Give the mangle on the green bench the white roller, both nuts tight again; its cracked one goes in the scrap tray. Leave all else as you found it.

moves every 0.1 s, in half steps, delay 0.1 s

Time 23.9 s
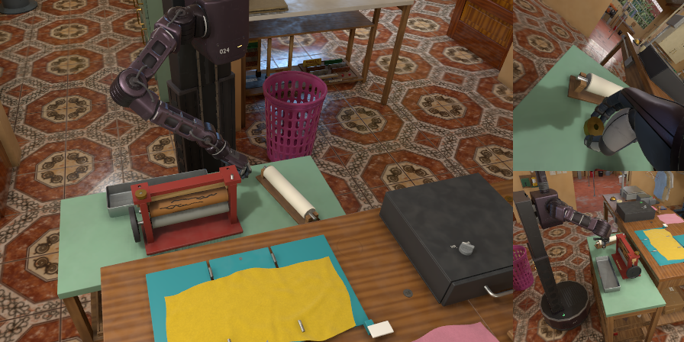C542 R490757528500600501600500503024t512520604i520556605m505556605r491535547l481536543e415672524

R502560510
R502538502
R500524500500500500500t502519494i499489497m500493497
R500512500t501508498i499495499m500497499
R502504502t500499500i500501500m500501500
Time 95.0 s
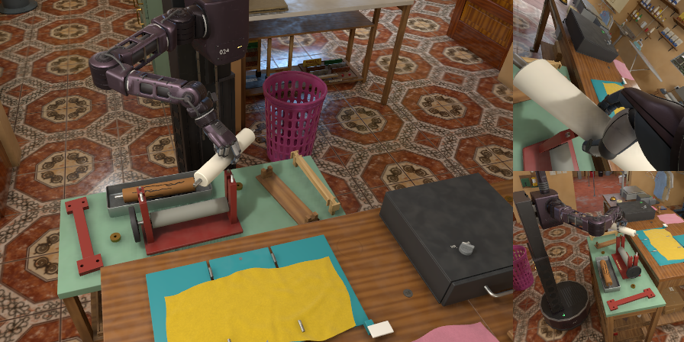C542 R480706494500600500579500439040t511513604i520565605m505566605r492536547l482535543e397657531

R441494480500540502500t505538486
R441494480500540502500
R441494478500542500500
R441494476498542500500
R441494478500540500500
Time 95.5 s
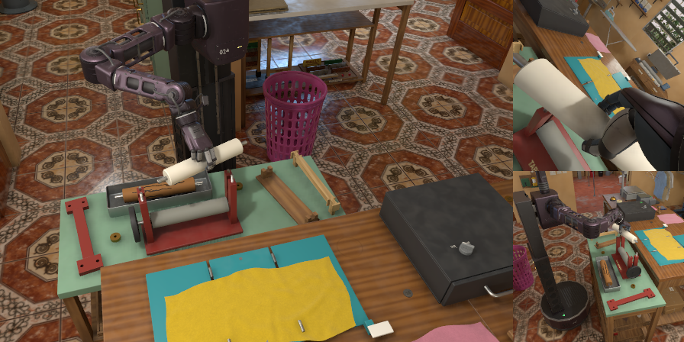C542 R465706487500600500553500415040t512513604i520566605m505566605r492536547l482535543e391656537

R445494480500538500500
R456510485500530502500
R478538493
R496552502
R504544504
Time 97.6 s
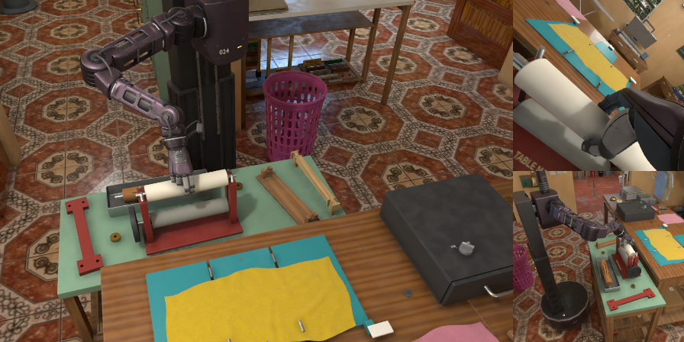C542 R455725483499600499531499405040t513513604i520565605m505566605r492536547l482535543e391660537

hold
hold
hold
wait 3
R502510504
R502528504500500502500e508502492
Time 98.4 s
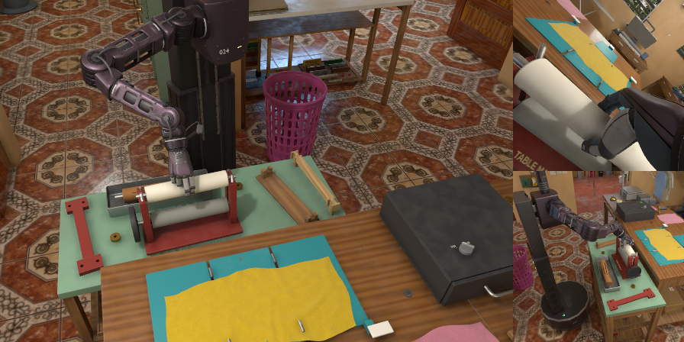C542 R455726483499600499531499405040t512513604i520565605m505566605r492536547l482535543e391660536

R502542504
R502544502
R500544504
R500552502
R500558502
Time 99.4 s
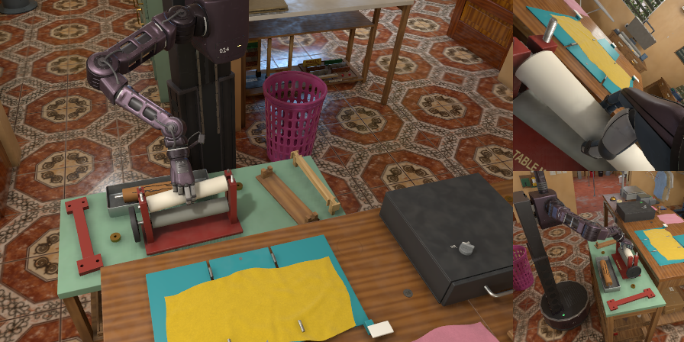C542 R456734481498600496532497405045t512506604i519563605m505564604r492536547l482535543e394663534

Ri500499500m500498500
Rt499509500i500498500
R502498500t499510499
Rt501508500i500500501m500500501r500497509l501497507
R500496504502500502500t502522497i500493499m500493498r500498507l501498506
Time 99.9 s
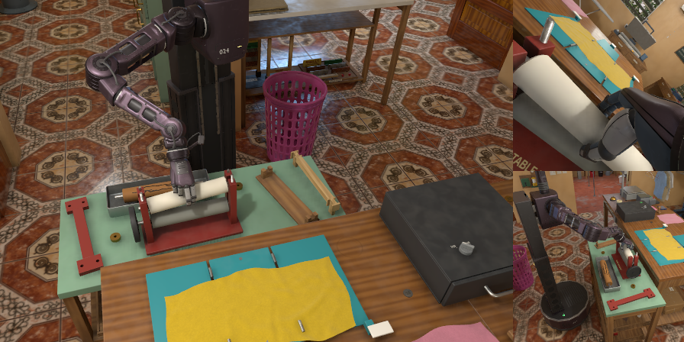C542 R456734482499600496531497405044t512507604i519563605m505563605r492535548l482534544e394663535

R496494510504500502500t503536492i499486497m500487496r500499503l500499503
R494494510504500502500t504542488i498482495m500482494r500500498l500500498
R494494510504500502500t503539488i498480495m499481493
R496494508502500504500t503539487i498478494m499479492r500500498l501501498
R496496506500502504500r500500498l501501498
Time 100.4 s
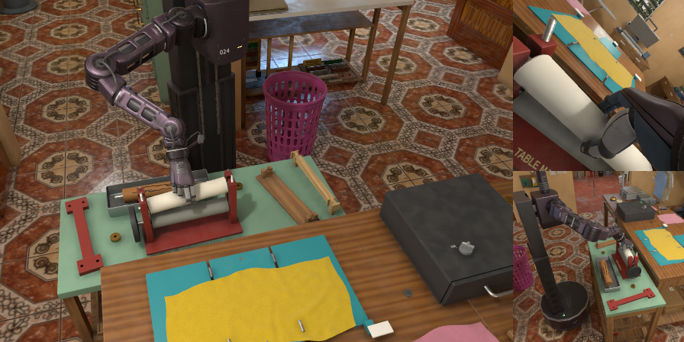C542 R455734483497600499532500405040t513511605i520564605m505564605r492534551l482533546e393662535

R496500506498502506500r500500498
R496502506498500508500
R496504506498500508500r500501498l500500499
R496506506498502508500
R496504506
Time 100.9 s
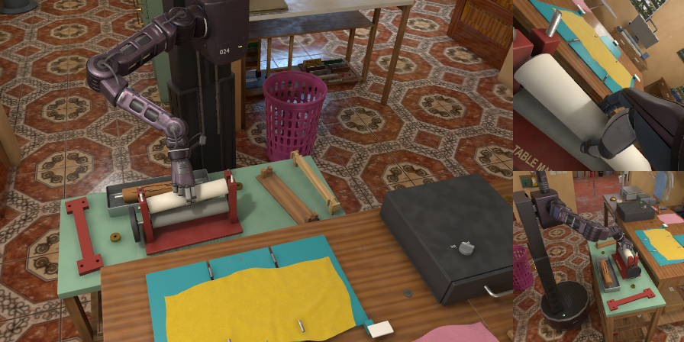C542 R455735483493600497532499405040t513511605i520564605m505564605r492535548l482534544e394663534

hold
hold
hold
hold
R498502506
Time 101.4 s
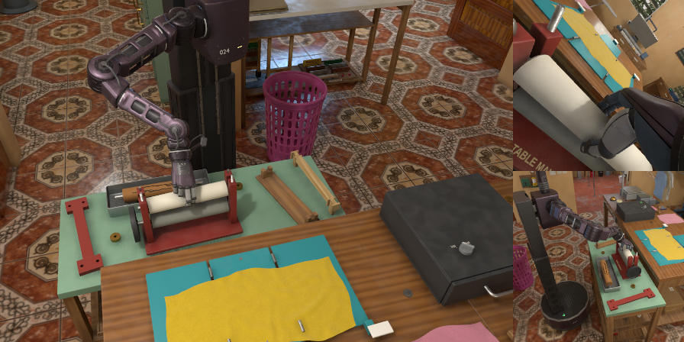C542 R455736483492600496531499405040t513511605i520564605m505564605r492535548l482534544e395663534

R498510506
R498514506
R498516506
R498516506
R498514506
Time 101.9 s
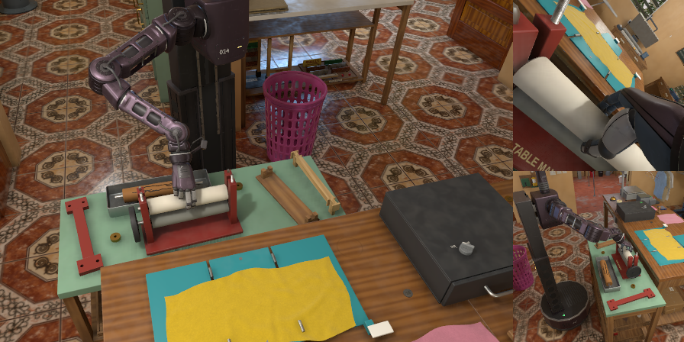C542 R455739483491600497531499405040t513511605i520564605m505564605r492535548l482534544e396665533

R498508506
R498506506
hold
hold
R498500506
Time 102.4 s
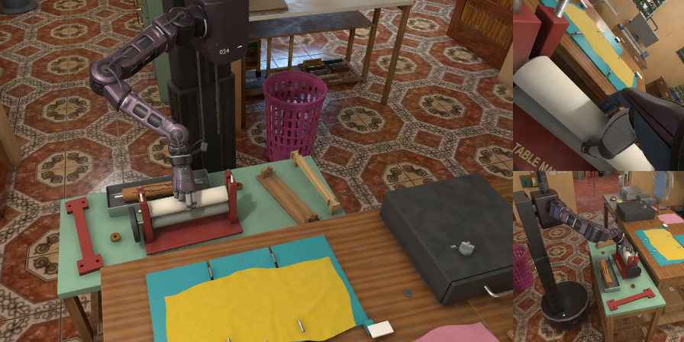C542 R455740483491600496531499405041t512511605i520564606m506564605r492535547l482534544e396665533

Rt502530492i498483496m500484495r500501499
Rt501510499i499494499m500494499
Rt500499500i500501500m500501500r500499500
Rt500497500i500503500m499503500r500499500
Rt500495500i500505500m500504500
Rt500488499i500513500m500513500r500499502l500500502
Rt500492499i500513499m500514499r500499505l500499503
Rt500496500i500506500m500507500r500500504l499501504
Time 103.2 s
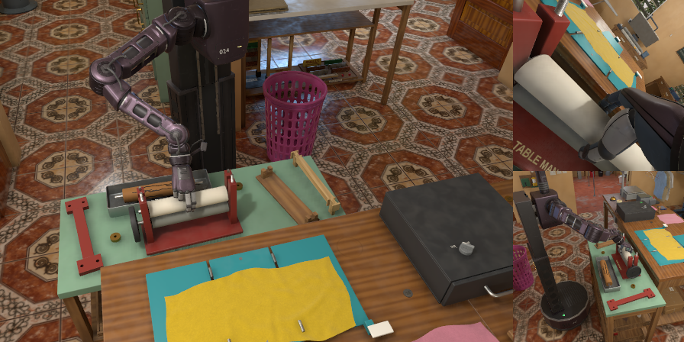C542 R454740483491600497531500405064t512501604i520577606m506577606r492534550l482534545e396665533

Rt500501501m500499500r500500503l500499504
Rt500502500i500497500
Rr500500503l501499502
Rr500500502
Rl500500501
Rr499500501
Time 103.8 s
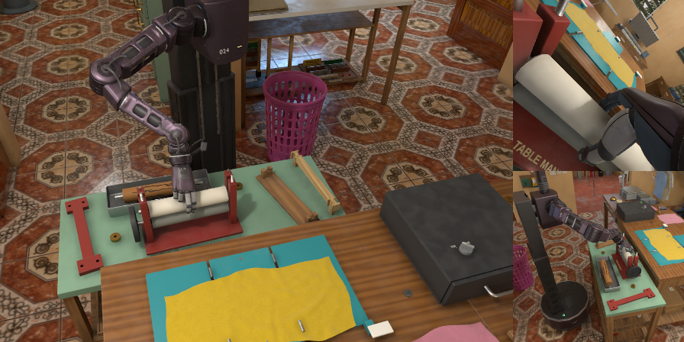C542 R454740483491600497531500405061t512502604i520576605m505576606r491534555l482533550e396665533

hold
hold
R502500500
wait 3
R500462502
R500424502
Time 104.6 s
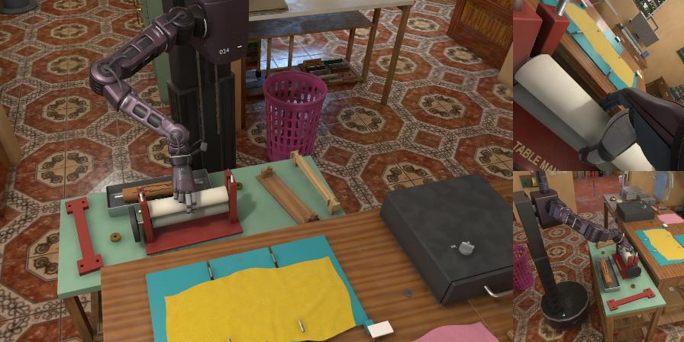C542 R454739483491600497531500405061t512502604i520576605m505576606r491534555l482533550e396665533

R500392502
R502382502
R502382502
R506392504502496500500t500508500i500494500m500494499
R532432517502484500500t500513500i500488500m500488499
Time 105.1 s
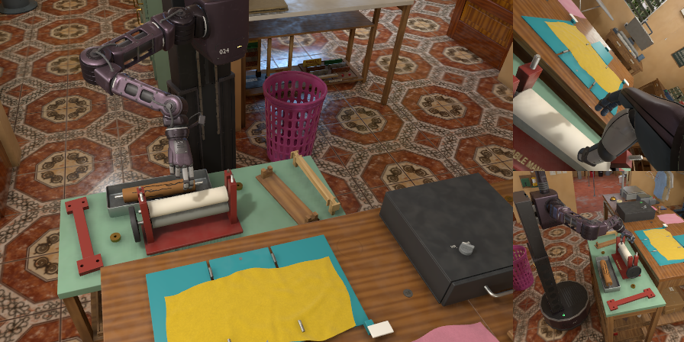C542 R454711483491600497532500405059t512504604i520575605m505575605r491534555l482533550e390657537

R563472530502472500500t500508500i500492500m500492500e517492482
R585496539502462500500t501511500i499495500m500496500l501500499
R591498541502458500500t500503500i500497500m500497500l501500500
R589500543502458498500t501509499i499494499m500495499
R587500543502458498500t502522494i499486498m499487497r500500498l500500498
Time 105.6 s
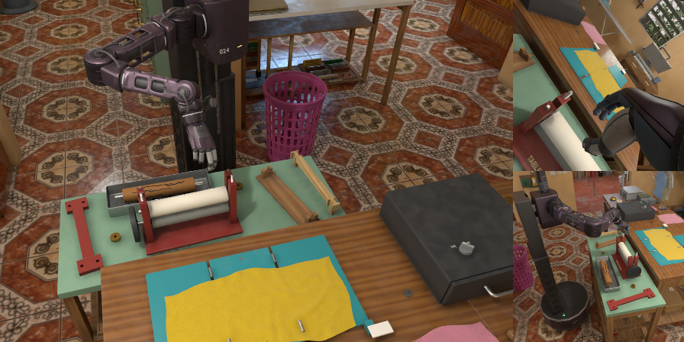C542 R473707492493600496559501419035t513517604i520564605m505564605r491534555l482533550e397657531

R585500543502460498500t500505500i500497500m500497500r501500500l500501500
R585502543504462500500t499492501i501504501m500503501r500500501l500500501
R587502543504462498500
R589506543502460498500
R591516545502458498500e563506472
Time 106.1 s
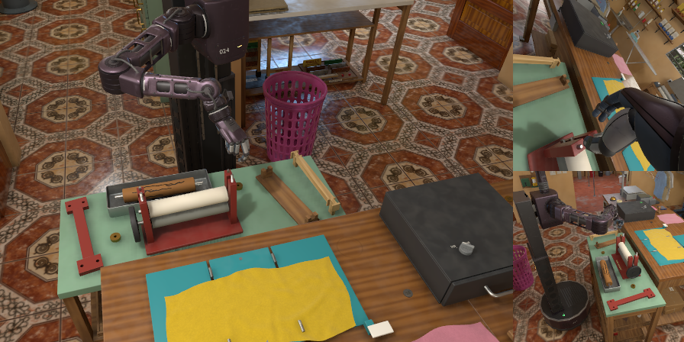C542 R494708503495600496583502444035t512516604i520563605m505564605r491533556l482533550e410660524

R589530543502458498500
R589546543502458498500
R587558543502458498500
R589564545502458498500
R591568545502458498500
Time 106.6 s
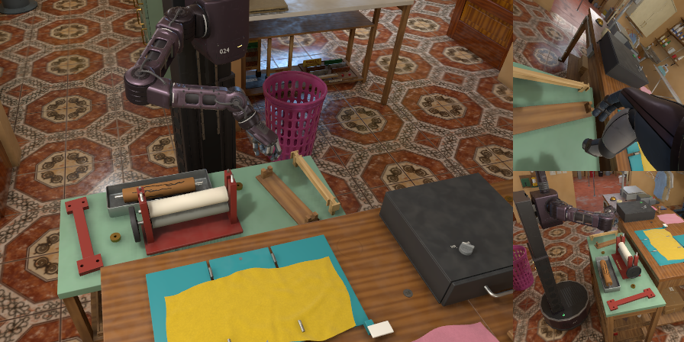C542 R516720513497600497597502477037t512515604i520563605m505564605r491533556l482533550e429665519

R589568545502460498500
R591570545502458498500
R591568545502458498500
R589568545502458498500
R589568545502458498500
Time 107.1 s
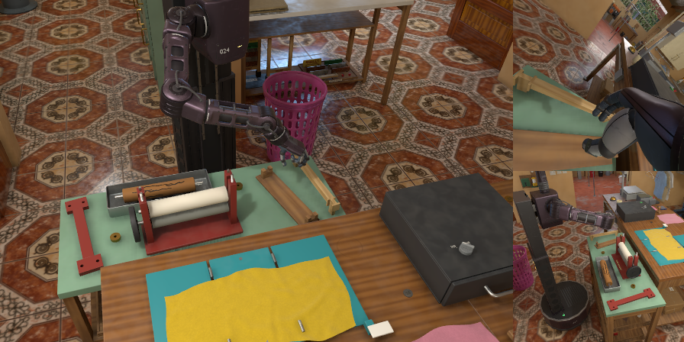C542 R539737524499600499599501513037t512515604i520563605m505564605r491533556l482533550e452676521

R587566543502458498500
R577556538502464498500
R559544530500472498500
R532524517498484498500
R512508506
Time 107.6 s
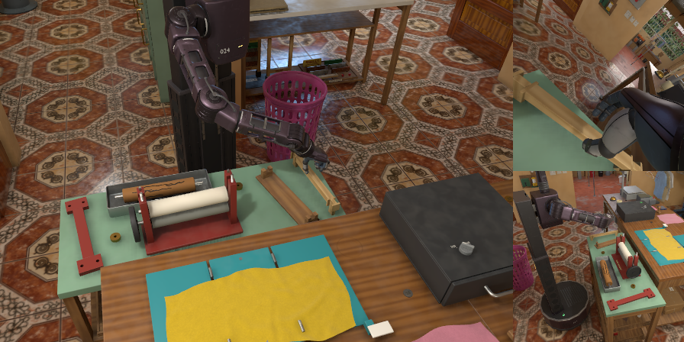C542 R555750533500600501592500539037t512515604i520563605m505564605r491533556l482533550e472686531

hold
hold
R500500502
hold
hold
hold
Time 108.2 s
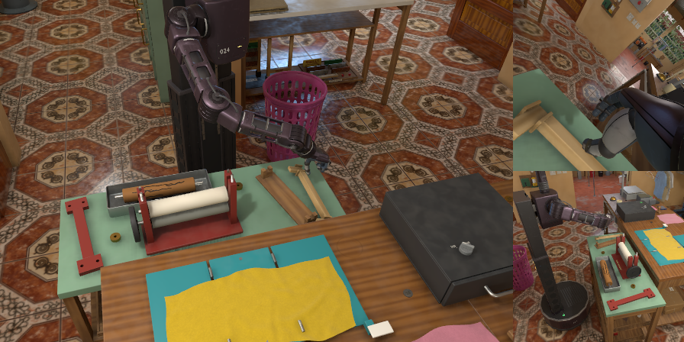C542 R555750532500600500592500540037t512515604i520563605m505564605r491533556l482533550e473686531

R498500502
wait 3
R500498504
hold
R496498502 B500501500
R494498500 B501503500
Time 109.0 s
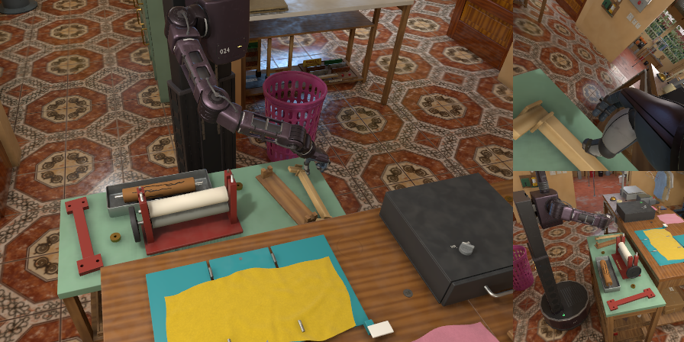C542 R555750533500600500592500540037t512515604i520563605m505564605r491533556l482533550e472686531

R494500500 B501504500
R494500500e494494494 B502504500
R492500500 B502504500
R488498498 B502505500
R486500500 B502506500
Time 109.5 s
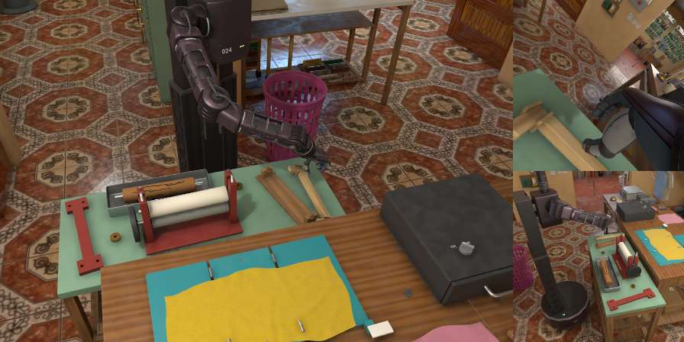C542 R555750532500600500592500540037t512515604i520563605m505564605r491533556l482533550e473685530

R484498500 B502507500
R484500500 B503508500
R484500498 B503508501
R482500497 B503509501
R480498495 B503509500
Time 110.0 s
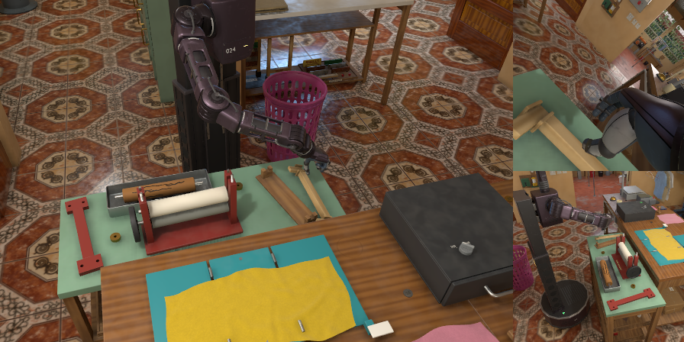C542 R555750533500600500592500540037t512515604i520563605m505564605r491533556l482533550e473685530

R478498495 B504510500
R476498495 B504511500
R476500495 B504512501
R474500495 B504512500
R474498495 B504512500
